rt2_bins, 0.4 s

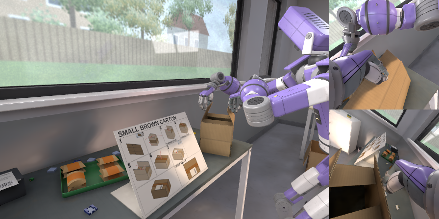R 563 -117 242, -2 12 -99, 59 80 8, 0, tips 13 43 123, 22 52 126, 4 52 125, -13 51 122. L 392 -128 242, 6 -18 -98, -70 70 -17, 0, tips 14 -42 123, 21 -51 125, 4 -49 125, -11 -46 119. Base. Camera 464 1013 477, 30 -93 -22, -95 -32 2

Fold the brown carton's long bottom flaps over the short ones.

0 105 128 108 128 128 128 255 132 154 113 126 111 119 129 120 123 128 125 128 155 128 107 128 128 128 255 128 128 128 128 128 128 128 128 128 128 128 128 128 128 128
